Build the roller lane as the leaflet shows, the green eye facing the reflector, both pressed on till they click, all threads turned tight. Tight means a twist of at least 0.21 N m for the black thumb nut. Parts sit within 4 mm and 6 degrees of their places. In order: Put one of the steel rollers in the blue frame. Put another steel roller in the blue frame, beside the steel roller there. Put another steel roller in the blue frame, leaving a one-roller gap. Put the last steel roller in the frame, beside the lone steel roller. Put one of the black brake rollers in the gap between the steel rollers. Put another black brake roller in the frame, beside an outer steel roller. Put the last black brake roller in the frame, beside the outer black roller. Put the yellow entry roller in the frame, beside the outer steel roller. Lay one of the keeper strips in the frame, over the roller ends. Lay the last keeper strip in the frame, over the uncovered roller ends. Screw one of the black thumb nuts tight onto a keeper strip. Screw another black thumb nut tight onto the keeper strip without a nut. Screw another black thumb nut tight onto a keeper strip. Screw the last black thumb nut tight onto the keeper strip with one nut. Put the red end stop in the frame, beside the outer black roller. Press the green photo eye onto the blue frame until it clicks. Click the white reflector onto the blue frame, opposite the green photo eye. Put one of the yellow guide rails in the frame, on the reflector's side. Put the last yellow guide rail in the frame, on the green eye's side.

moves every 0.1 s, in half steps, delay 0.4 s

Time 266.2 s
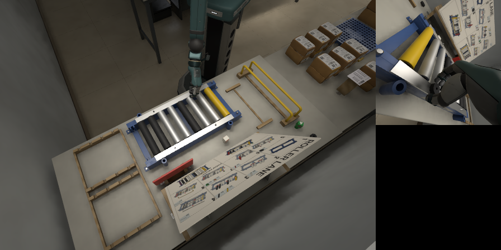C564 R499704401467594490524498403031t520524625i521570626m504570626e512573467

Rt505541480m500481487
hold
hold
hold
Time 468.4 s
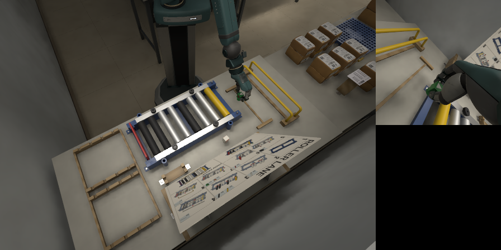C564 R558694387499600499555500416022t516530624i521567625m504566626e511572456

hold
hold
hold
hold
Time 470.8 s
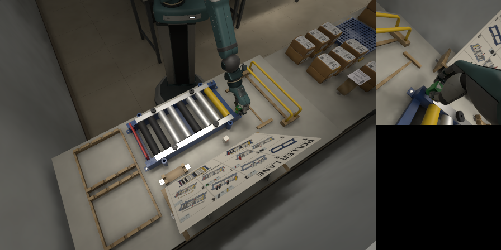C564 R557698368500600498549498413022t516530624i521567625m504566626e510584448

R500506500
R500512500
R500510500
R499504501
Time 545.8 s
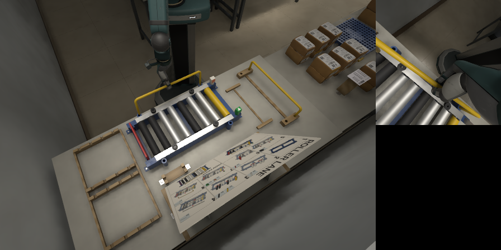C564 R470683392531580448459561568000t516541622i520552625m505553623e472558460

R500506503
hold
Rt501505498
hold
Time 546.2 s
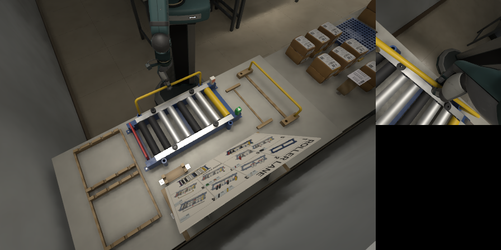C564 R471685392531580448459561568000t516541622i520552625m505553624e472558460

hold
hold
hold
hold
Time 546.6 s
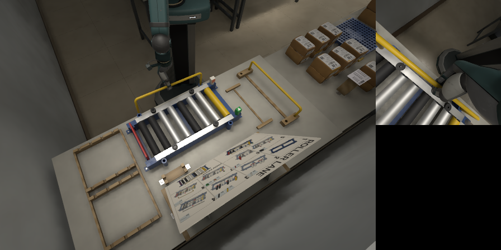C564 R471685393531580448459561568000t516541622i520552625m505553623e472559459

hold
hold
hold
R500498503
R498498504
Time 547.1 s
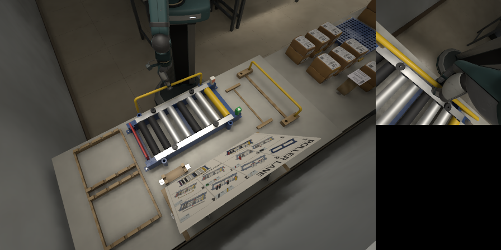C564 R471685393531580448459561568000t516541622i520552625m505553623e472559459

hold
R497500503
hold
R497500503
R498498504
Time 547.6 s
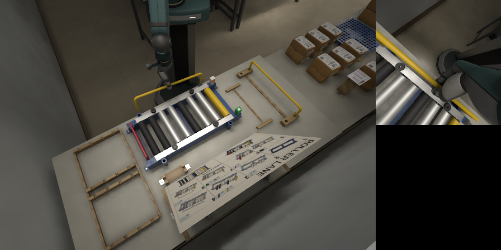C564 R471685393531580448459561568000t516541622i520552625m505553623e472558460

R498498504
hold
R499500501
hold
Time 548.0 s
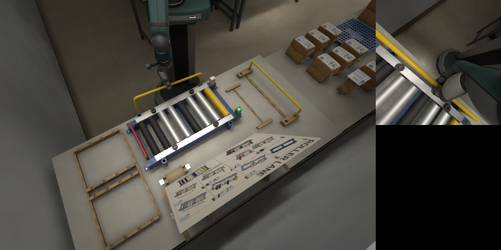C564 R470685394531580448459561568000t516541622i520552625m505553623e472558460

hold
hold
hold
hold
hold
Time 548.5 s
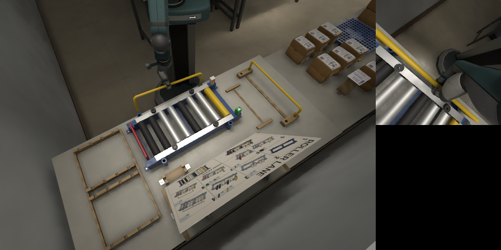C564 R470685394531580448459561568000t516541622i520552625m505553623e472558460

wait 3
R497502500
R497504500
R496504498
R496506498500502500500
R496508498
R494508497
R494508497
R496506498
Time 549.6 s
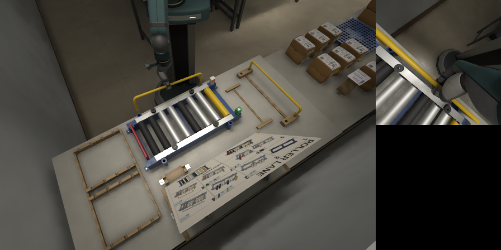C564 R469686394531580448459561568000t516541622i520552625m505552623e472559459

R497506500
R497504500
R497504500500502500500
R499500499
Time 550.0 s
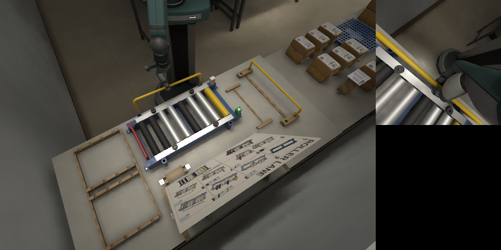C564 R468688393530580447460561569000t516541622i520552626m505552623e471560458

hold
R500498500
hold
hold
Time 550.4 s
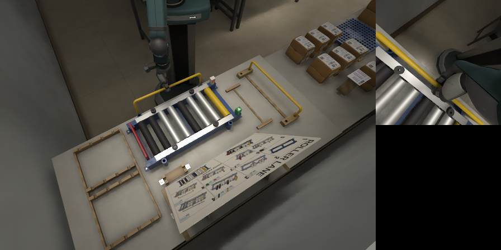C564 R468689393530580447460561569000t516541622i520552626m505552623e471561457

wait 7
R500500500
R497502500
R497504500
R497506500500502500500
R496506498
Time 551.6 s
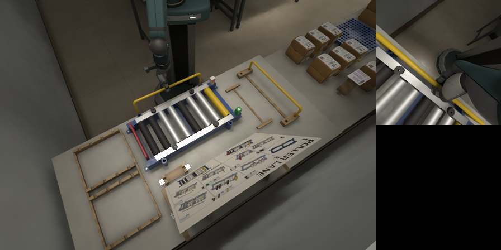C564 R468689393530580447461561569000t516541622i520552626m505552623e471561457

R496506498
R496506498
R497506500
R497504500
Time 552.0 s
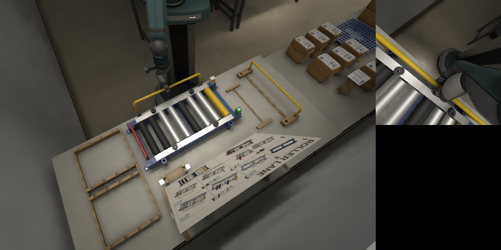C564 R467690393529580447461561569000t516541622i520552626m505552623e471562456

R497502500
hold
R500500500
hold
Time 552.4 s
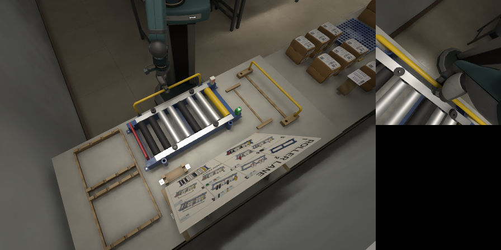C564 R467692392529580447461561569000t516541622i520552626m505552623e470562455

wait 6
R502506496
R505514493
R505518490
R505518490
R505516490
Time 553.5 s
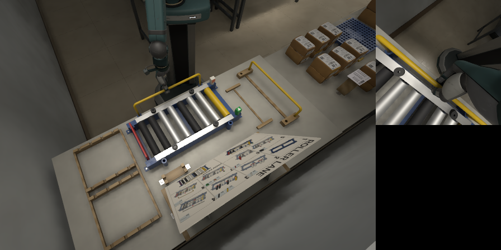C564 R467692392529580447461561569000t516541622i520552626m505552623e470563455

R505512493
R502506496
R501502499500498500500
R500500500
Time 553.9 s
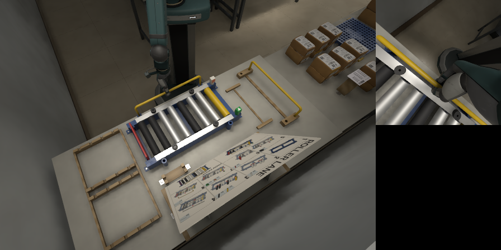C564 R468696390529580447461560570000t516541622i520552626m505552623e471566452

hold
hold
hold
hold
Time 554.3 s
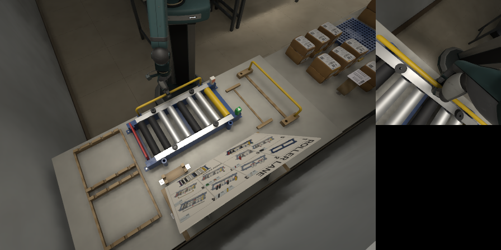C564 R468697389530580447461560569000t516542622i520552625m505552623e471567451

Rt500502499i500498499
Rt500499500i500499500
Rt500498500i500502500m500502500
Rt500496500i500504500m500505500
Rt500488501i500516499m500512501
Rt500484502i500518500m500516502
Rm500513502
Rm500508501
Rt499496501
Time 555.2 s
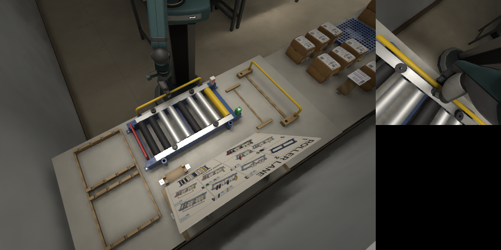C564 R468697389530580447461560569007t516536622i521558625m505558623e471567451

hold
Ri501500500
hold
hold
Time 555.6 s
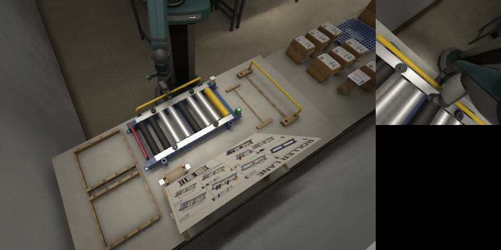C564 R468697389530580447461560569033t515523624i521572625m505571625e471567451

hold
hold
hold
hold
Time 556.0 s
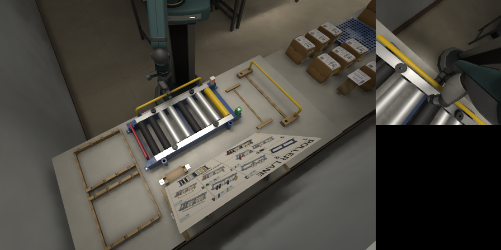C564 R468697389530580447461560569035t515522625i521572625m505572625e471567451

hold
hold
hold
hold
